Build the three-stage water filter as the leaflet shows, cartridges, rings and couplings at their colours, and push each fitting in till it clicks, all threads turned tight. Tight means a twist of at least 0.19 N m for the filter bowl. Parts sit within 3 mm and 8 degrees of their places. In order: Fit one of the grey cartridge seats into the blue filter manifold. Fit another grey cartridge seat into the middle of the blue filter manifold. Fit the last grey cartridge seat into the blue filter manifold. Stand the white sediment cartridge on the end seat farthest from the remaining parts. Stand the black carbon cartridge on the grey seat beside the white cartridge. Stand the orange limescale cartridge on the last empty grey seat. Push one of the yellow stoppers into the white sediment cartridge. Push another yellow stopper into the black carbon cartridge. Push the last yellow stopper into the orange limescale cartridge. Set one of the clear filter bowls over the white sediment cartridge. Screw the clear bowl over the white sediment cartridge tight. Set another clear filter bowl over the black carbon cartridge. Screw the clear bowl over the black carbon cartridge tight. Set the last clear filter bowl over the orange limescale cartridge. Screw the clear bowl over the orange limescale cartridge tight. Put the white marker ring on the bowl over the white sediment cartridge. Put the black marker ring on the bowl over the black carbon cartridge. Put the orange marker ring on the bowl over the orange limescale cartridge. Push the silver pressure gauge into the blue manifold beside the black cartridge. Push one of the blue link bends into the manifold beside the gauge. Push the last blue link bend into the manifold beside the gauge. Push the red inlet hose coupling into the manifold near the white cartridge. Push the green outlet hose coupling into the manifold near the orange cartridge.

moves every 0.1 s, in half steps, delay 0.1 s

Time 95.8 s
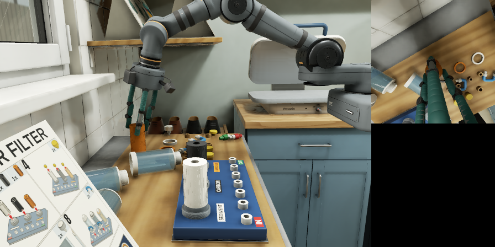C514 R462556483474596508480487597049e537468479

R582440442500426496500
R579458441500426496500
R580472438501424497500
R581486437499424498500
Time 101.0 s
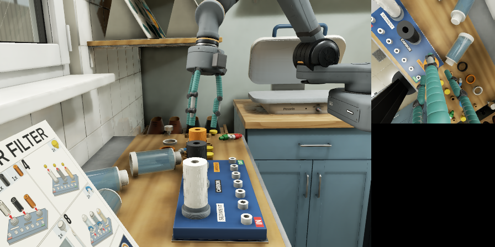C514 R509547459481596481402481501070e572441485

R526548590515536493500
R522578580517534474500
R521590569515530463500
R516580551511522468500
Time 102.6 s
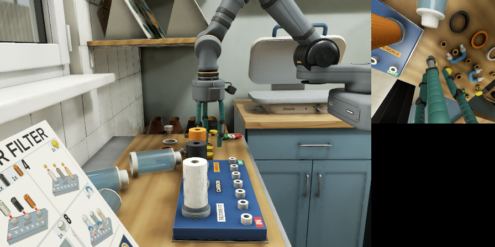C514 R517572483500600500406500533054e553452486

R502542499
R500534500
R500520500
hold
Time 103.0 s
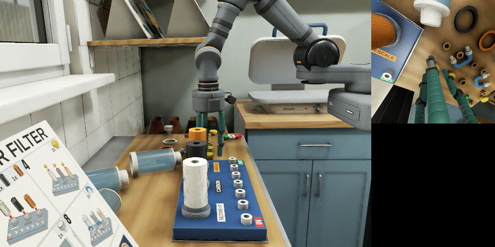C514 R517580483500600500406500533054e549456485

hold
R500498500500498500464
hold
R500500500
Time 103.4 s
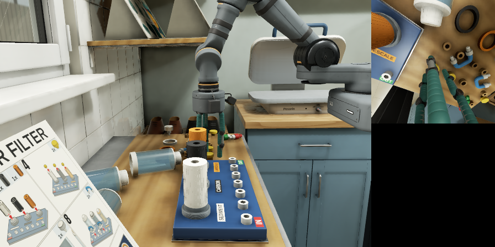C514 R517580483500600500405500532050e548457485

hold
hold
hold
hold
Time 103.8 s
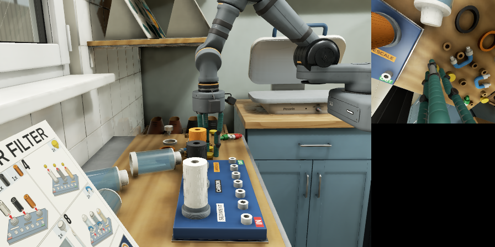C514 R517580483500600500405500532031e548457485

hold
hold
hold
hold
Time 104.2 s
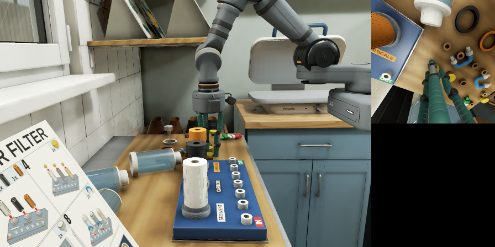C514 R517580483500600500405500532030e548457485

hold
R501484502
R500468500500502500500
R499450491500508500500
R496438477500514500500
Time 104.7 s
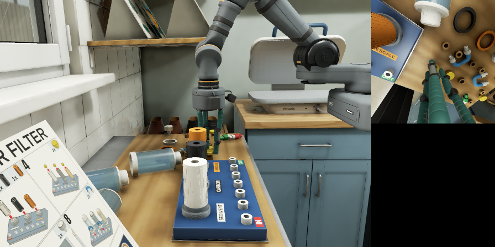C514 R517577483500600500405500533030e550455486

R494418459500522500500
R493400446499530498500
R492392440499532498500
R491394438501534497500
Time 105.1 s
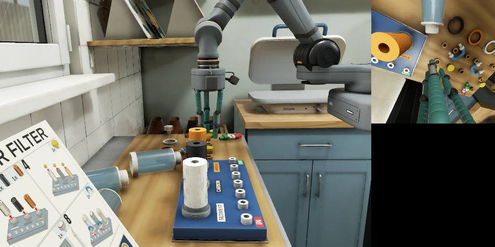C514 R515557473499600500413500550030e563445480

R489400434501538497500
R489406427499542498500
R488430414499548498500
R483456398501556497500
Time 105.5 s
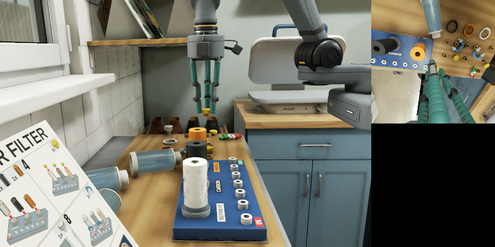C514 R514538461500600500428500570030e567442474

R480482386501564497500
R480496377499568498500
R480502374497570499500
R481506376498568501500
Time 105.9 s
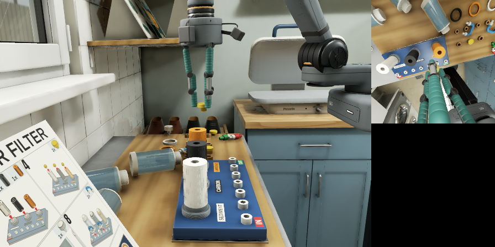C514 R509531434502600499474501596030e561448454

R481510379498568501500
R481516379498568501500
R481524379497568499500
R480532386500562500500
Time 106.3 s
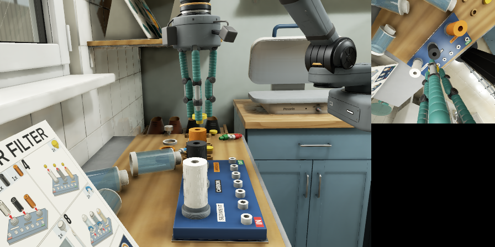C514 R506534408502600498525501597030e554459436

R483536410498550501500
R488536437498534501500
R491528470497516502500
R495522491498506501500
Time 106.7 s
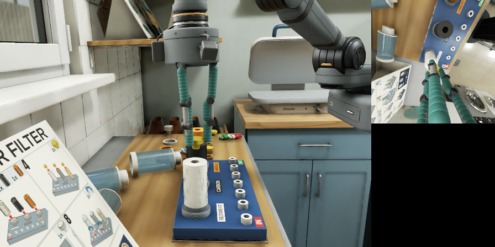C514 R503541391502600498554501584030e551470426

R497512499
R498506501
R500504500
hold
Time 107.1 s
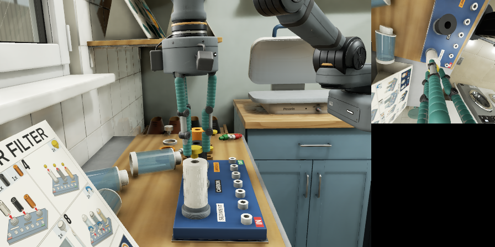C514 R503544390502600497556501583030e550471425

hold
hold
R501502502
R501506502
R501510502
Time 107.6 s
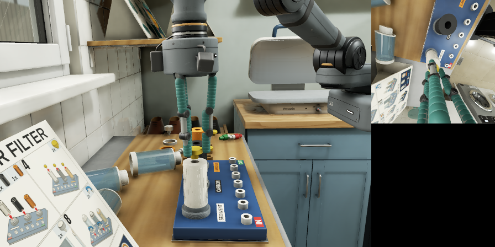C514 R503544390502600497556501583030e550471425

R501510502
R500510500
R500510500
R500512500
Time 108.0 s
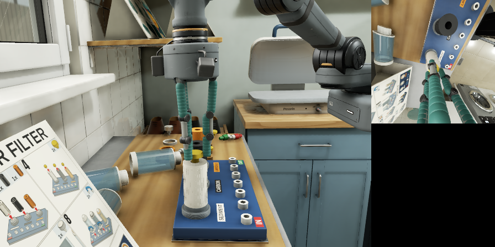C514 R503546390502600497556501583030e551470425

R500510500
R500510500
R500510500
R500508500
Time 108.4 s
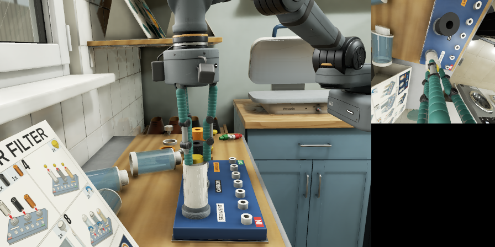C514 R503549390502600497556502583030e551470425

R500500500
hold
hold
hold
